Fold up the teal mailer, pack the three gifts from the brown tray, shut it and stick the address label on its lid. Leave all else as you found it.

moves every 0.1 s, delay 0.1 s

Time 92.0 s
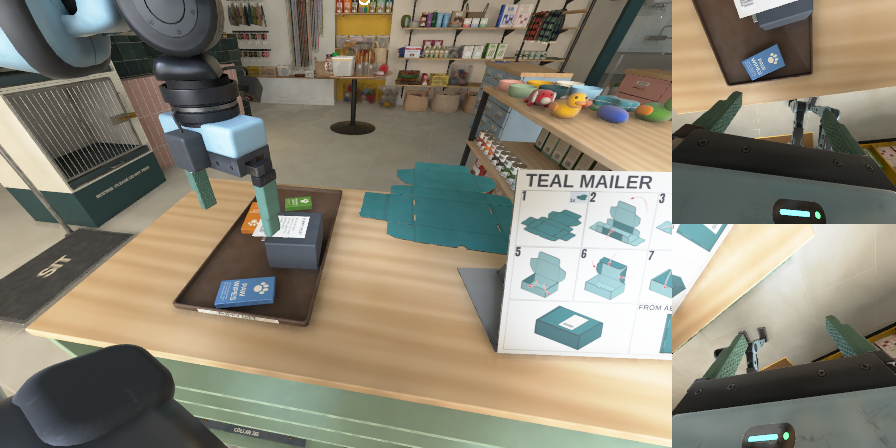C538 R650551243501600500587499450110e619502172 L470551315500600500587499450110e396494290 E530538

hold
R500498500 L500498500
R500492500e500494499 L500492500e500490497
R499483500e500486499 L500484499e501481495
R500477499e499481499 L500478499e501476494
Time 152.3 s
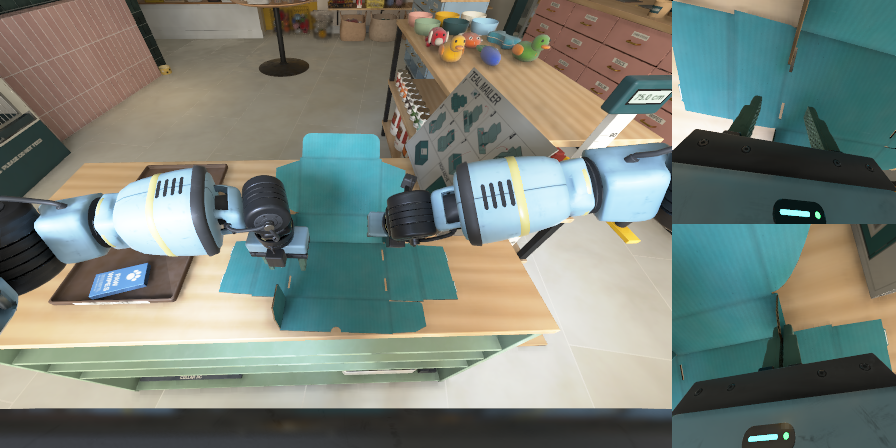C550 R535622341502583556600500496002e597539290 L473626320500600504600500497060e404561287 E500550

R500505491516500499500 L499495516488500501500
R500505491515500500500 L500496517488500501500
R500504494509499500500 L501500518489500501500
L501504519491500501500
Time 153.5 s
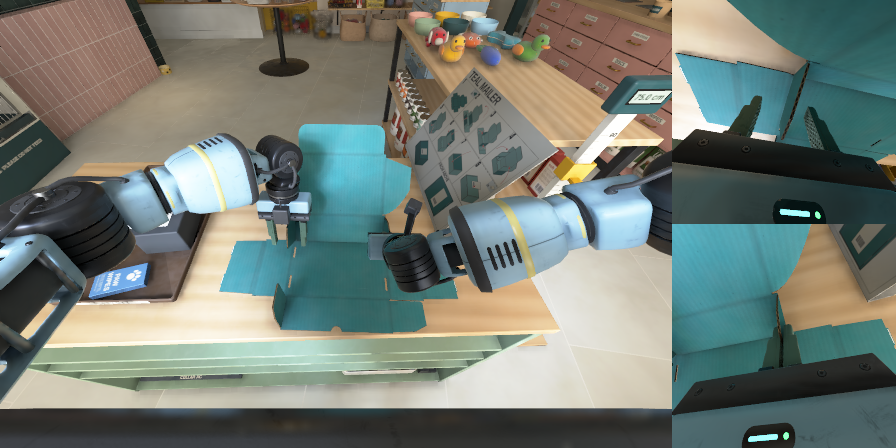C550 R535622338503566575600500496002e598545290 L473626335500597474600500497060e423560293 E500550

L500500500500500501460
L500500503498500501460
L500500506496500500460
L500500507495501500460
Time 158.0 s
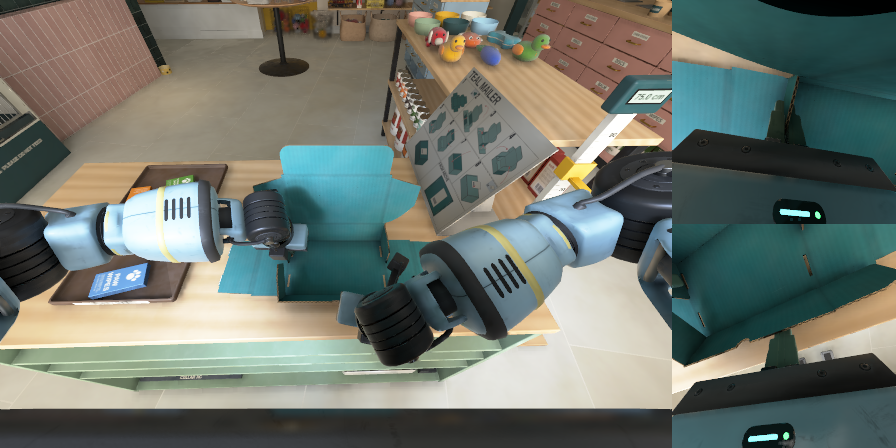C550 R516625296492591541597516483000e590550292 L472632334500595532600500498002e404563286 E500550

R496496509498499504500 L502505499512502499500e495502497
L502504500517502499500e495505496
L502503500518502499500
L502503501518502499500
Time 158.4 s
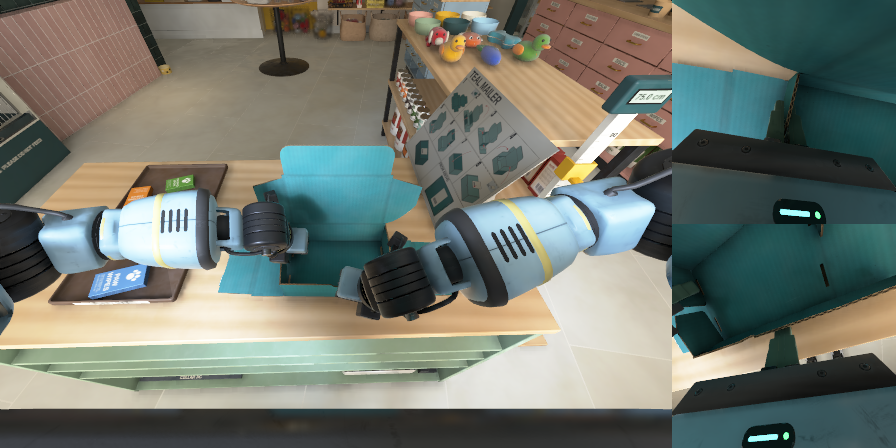C550 R514623301485593534596522484000e595548291 L472632334501590543600500498001e403563285 E500550

L502503501519502499500
L502502501518501499500
L502503500516501499500
L502504500512501499500
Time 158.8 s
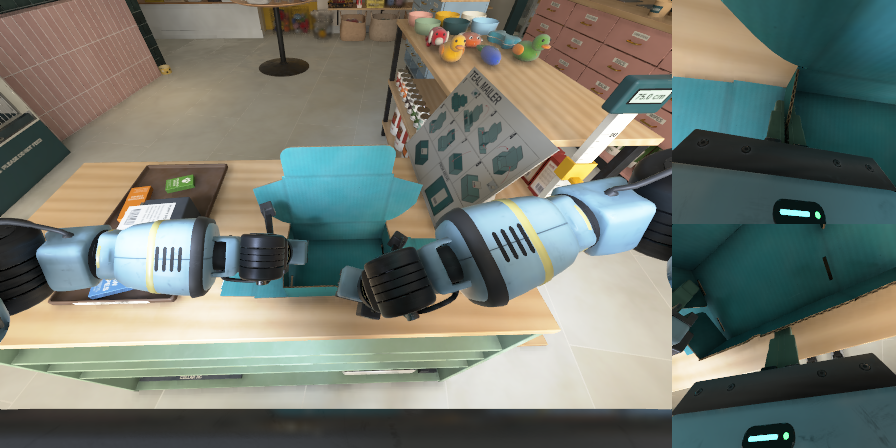C550 R514623301485593534596522484000e595548291 L472630335501577564600500497003e400567283 E500550

L502507500509501499500
hold
hold
R522501496500498498500
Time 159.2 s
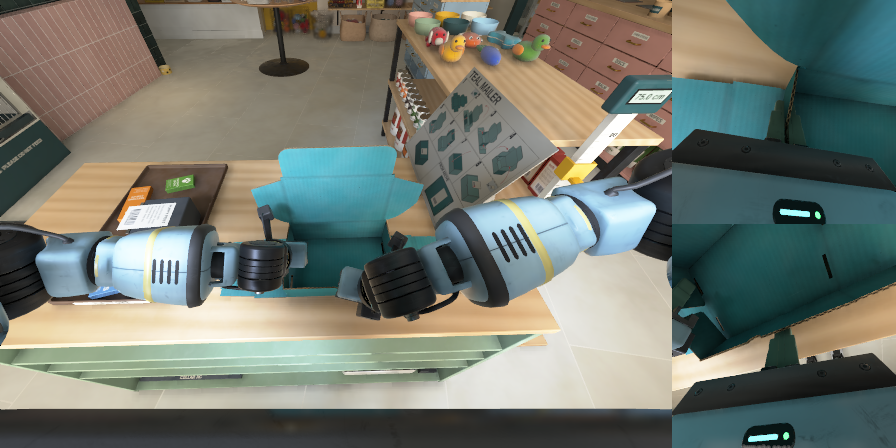C550 R514623300485593534596522484000e595548291 L472630335502575567600500498002e400567283 E500550

R544503491500495496500
R555508491500497494500
R555512496500500492500e535494480
R552518505500501491500
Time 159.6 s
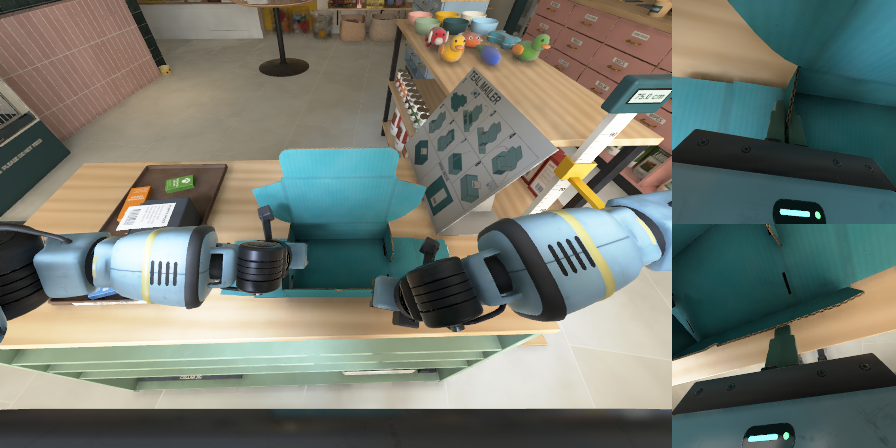C550 R532625297490594534598515488000e607546285 L473629335504574567600499495002e399567283 E500550

R545521513500501492500
R527515523500500495500
R507505532499500498500
R494500534495500501500
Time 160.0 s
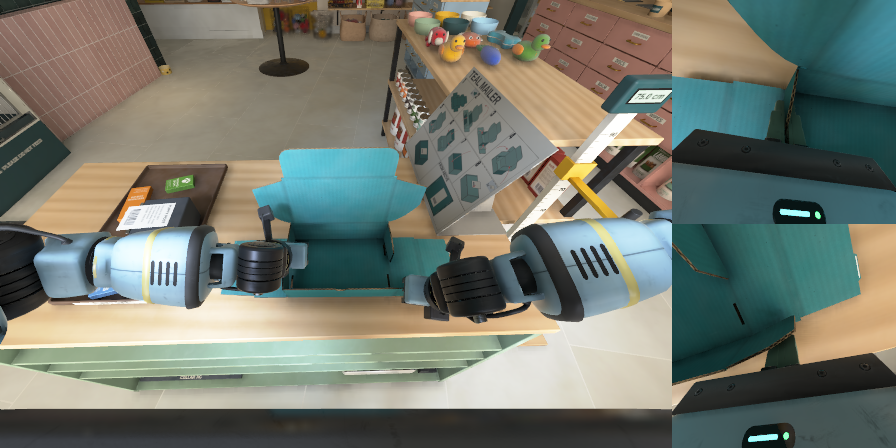C550 R548632306499594533599506487000e616545279 L473629335503574567600500496002e400567283 E500550

R489499530490500504500
R485498524486500506500e486492510
R481497519485499507500e483495511
R475497514485499505500e477499514
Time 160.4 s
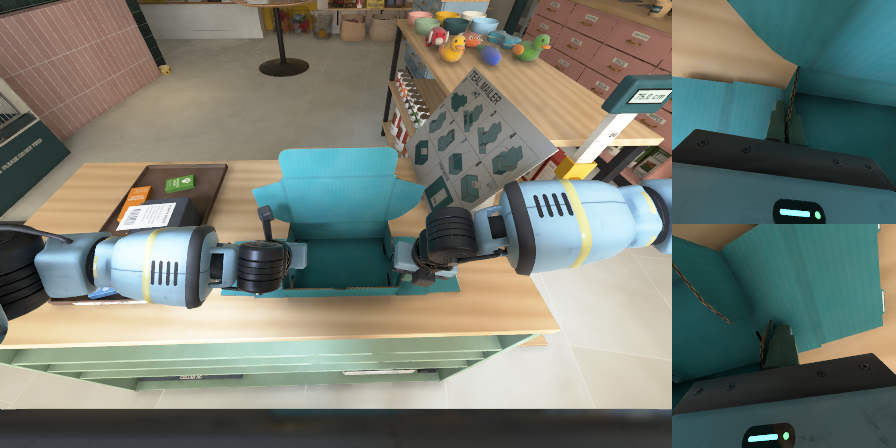C550 R543631316492598518598510486000e612543282 L473629335503574567600499496002e400567283 E500550

R469498509486499502500
R466498500487499499500
R466498490488499496500
R471499480489499493500
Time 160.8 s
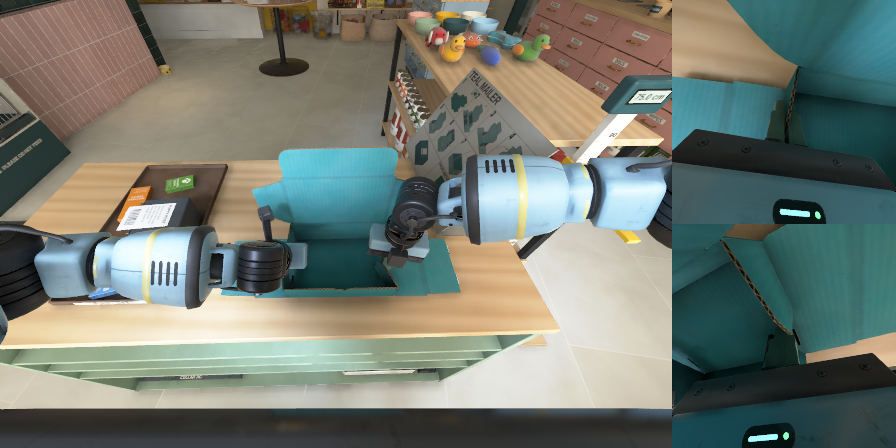C550 R530630318491600497599509485000e600544289 L473630335504574567600499496002e400567283 E500550

R478500476491499491500
R488501484495500494500
R498501496
R509500512503500504500
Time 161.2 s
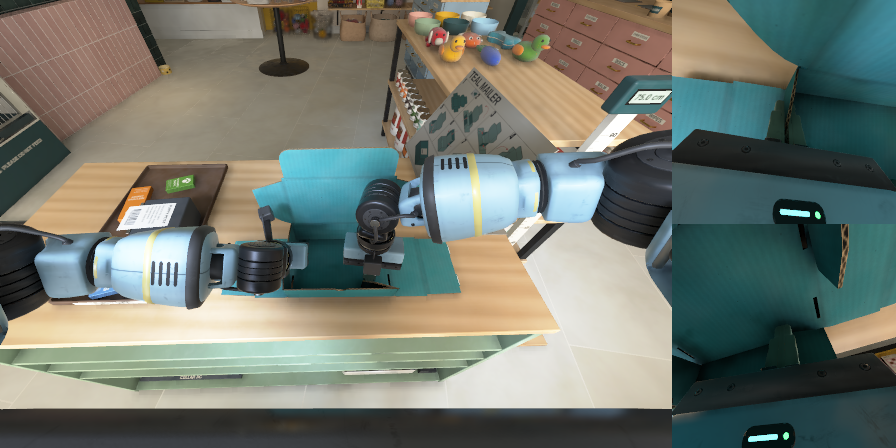C550 R522630311500599487599498486000e588545293 L473630335504574567600499495002e400567283 E500550

R518500523507500509500
R525498522508501511500e537497487
R528496516509501510500
R527494509508501510500
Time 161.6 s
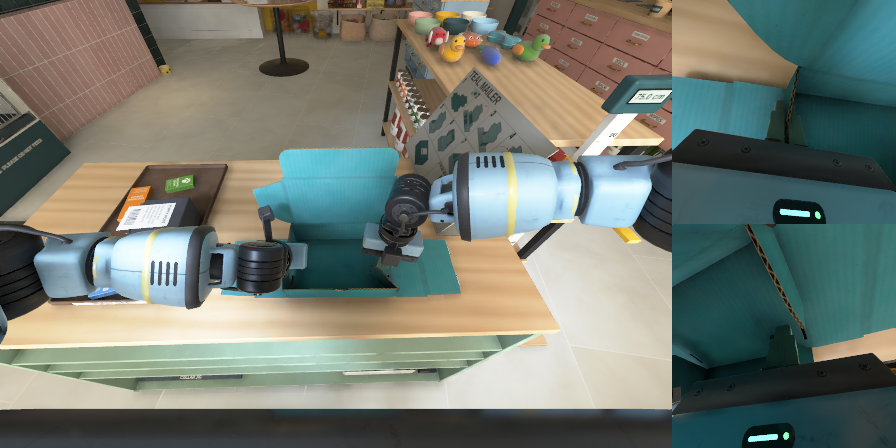C550 R530629318488599496598511485000e597544290 L473629335504574567600499495002e400567282 E500550

R522495502506501510500
R514498500503501507500
R506500500501500503500
R501500501500500501500
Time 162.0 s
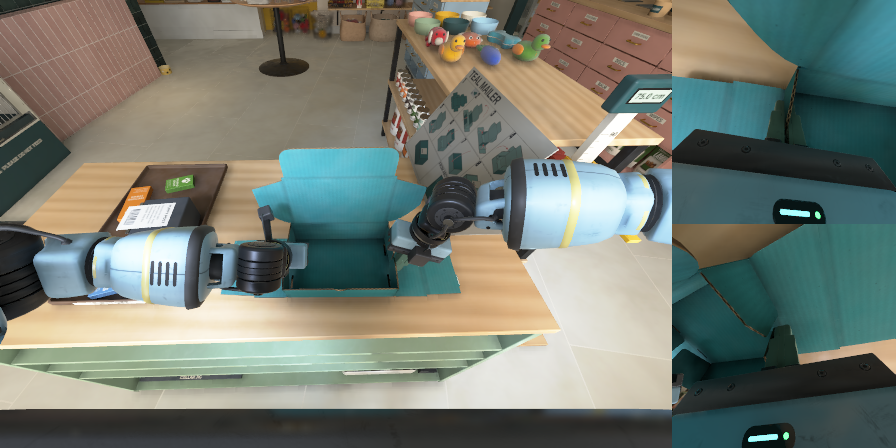C550 R538627319476597504596524486000e613544282 L473629335504574567600499495002e400567283 E500550

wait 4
R500500500
hold
R500500500
R500500500
hold
hold
R521496502500500504540
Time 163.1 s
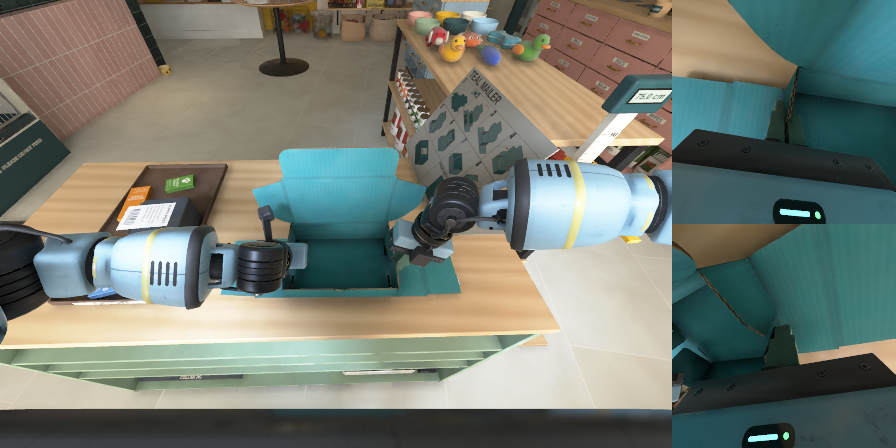C550 R538627319476597504596524486000e613544282 L473629335504574567600499495002e400567283 E500550

R542492504499500509540
R552491504499500510540
R551491504499499510537e534500465 L498509501
R549490505498499510500 L497509501505499497500
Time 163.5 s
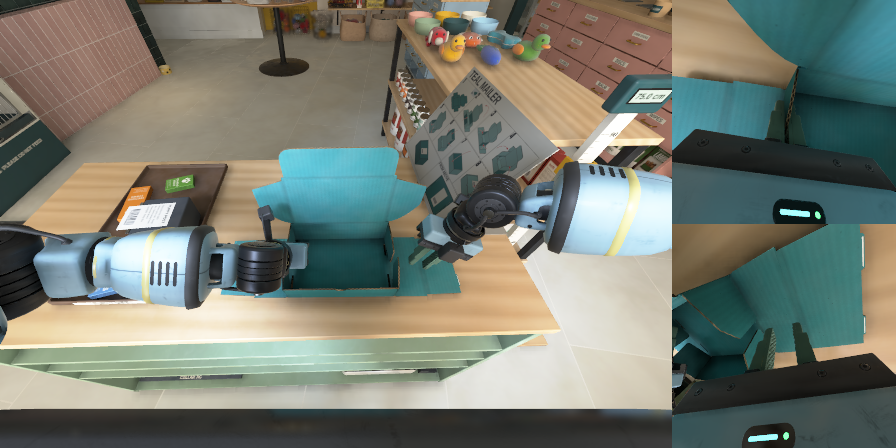C550 R553624320467594504593534486032e625545271 L473629335504574567600499495002e399567283 E500550

R549490505498500510500 L497509501505499494500
R549491504499499509500 L497510501506499493500e494500496
R548494504499499509500 L498510500506499493500e498488502
R535510504499500508500 L500511499505499494500e506477510
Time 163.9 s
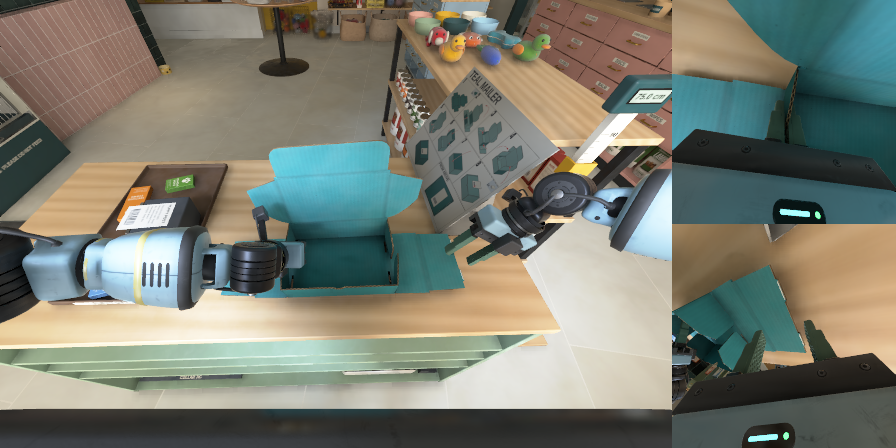C550 R575620321453588501587547486055e636546257 L473629335509573567600491496002e397565282 E500550

R517526503499500506500 L498512499504499496500e512470514
R493523502499500503500 L496511501e510483509
R476509501499501503500 L496510501e506501503
R473494501498502506500 L497509501507499504500e507508503
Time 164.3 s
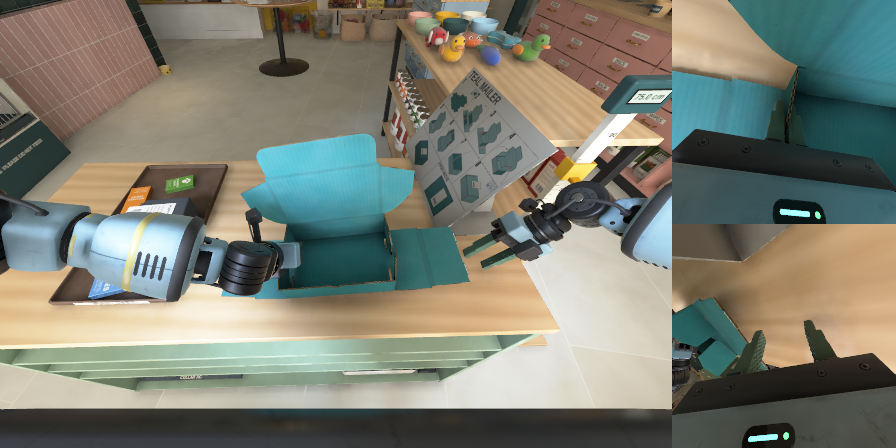C550 R582627322445583500582555485055e636551256 L473630335515573567599484496002e399552286 E500550

R479485501497504510500 L497509501507499507500
R478485501496504513500 L500508502507500509500
R476488502496504513500 L500508502507500509500
R472490502497504511500 L500508502507500509500
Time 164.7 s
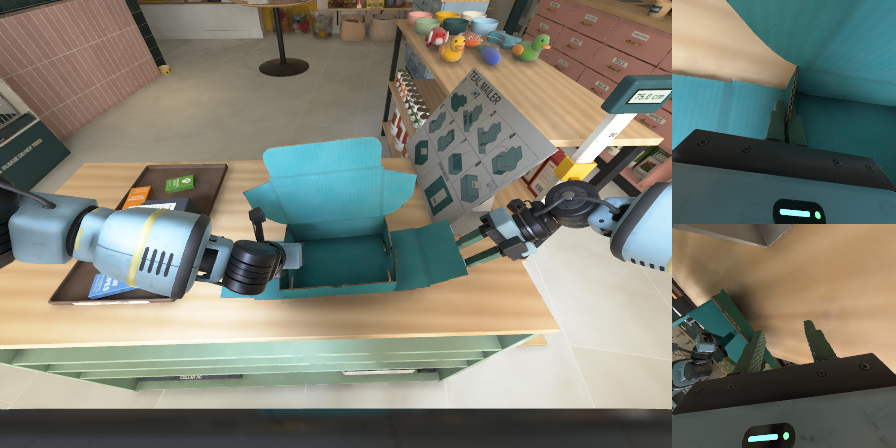C550 R573622322434575500573565479055e636552257 L472630335509574566600491497002e403550288 E500550

R471492501497503509500 L500508502507500509500
R468492501498502506500
R466492500499501503500e493498511 L499508501
R466492500e493495511
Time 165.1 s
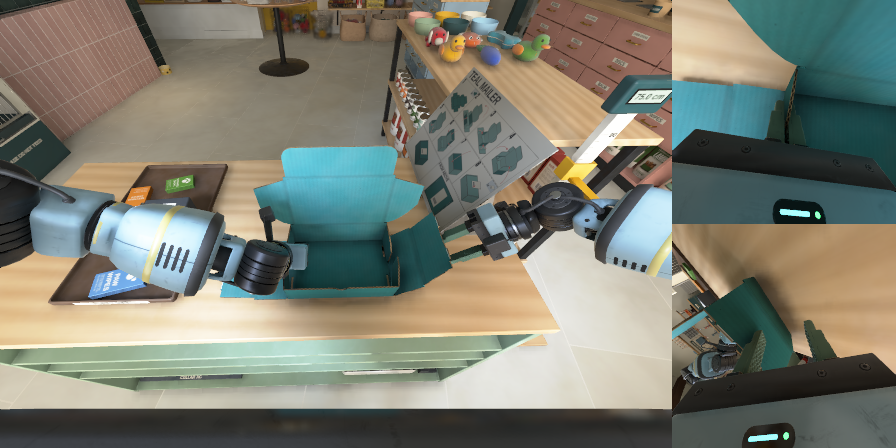C550 R560618323424565500563573473055e634555259 L473630335502574567600501496002e407549290 E500550

R467495500e491498513
R467498500e489500514
R467501500500500499500e487498516
R467504500501499496500
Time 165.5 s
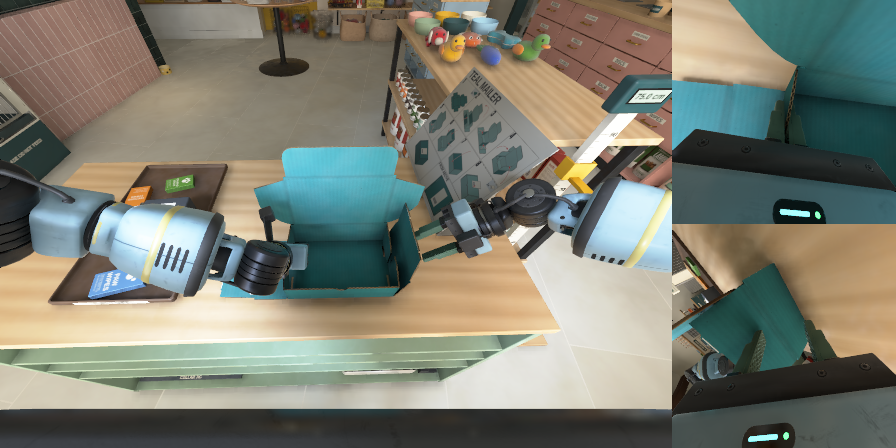C550 R546615323424564500562574473055e630554265 L473630335502574567600501496002e407549290 E500550

R470508500503498492500
R480509500506498488500
R488508499509498485500
R494508499510498484500
